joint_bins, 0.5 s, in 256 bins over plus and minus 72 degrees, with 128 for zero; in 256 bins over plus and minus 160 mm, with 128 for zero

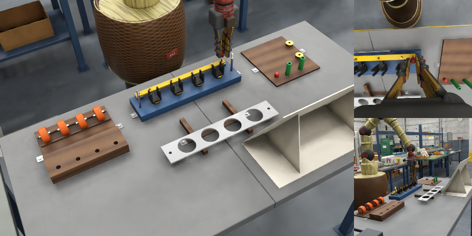R joints -3 0 39 108 0 33 17, 464 21 96, 0 0 -100, 25 97 0, 14. Torso joints 255. Camera 1237 -832 992, -53 43 -73, 67 74 -5

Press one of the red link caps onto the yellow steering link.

128 128 128 128 128 127 128 12 128
